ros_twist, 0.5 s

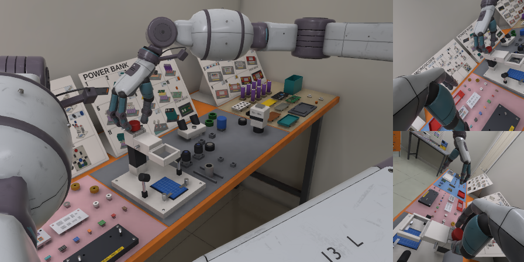R 829 126 191, 1 1 -100, 15 99 1, 36, tips 21 30 153, 30 86 154, 6 86 155. L 726 419 225, 0 0 -100, -94 34 0, 119, tips 22 14 152, 30 -130 154, 6 -130 154. Base. Camera 129 645 608, 59 -66 -47, -75 -66 -2

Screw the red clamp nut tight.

right_twist: {linear: {x: 0.003, y: -0.001, z: 0.001}, angular: {x: -0.02, y: -0.01, z: 1.28}}
right_gripper: {position: 0.030}
right_thumb: {thumb_x: 0.000, thumb_y: 0.008, thumb_z: 0.000}
right_index: {index_x: 0.000, index_y: 0.003, index_z: 0.000}
right_middle: {middle_x: 0.000, middle_y: -0.008, middle_z: -0.001}
left_twist: {linear: {x: 0.000, y: 0.000, z: 0.000}, angular: {x: 0.00, y: 0.00, z: 0.00}}
left_gripper: {position: 0.119}
left_thumb: {thumb_x: 0.000, thumb_y: 0.000, thumb_z: 0.000}
left_index: {index_x: 0.000, index_y: 0.000, index_z: 0.000}
left_middle: {middle_x: 0.000, middle_y: 0.000, middle_z: 0.000}
cmd_vel: {linear: {x: 0.000, y: 0.000}, angular: {z: 0.000}}
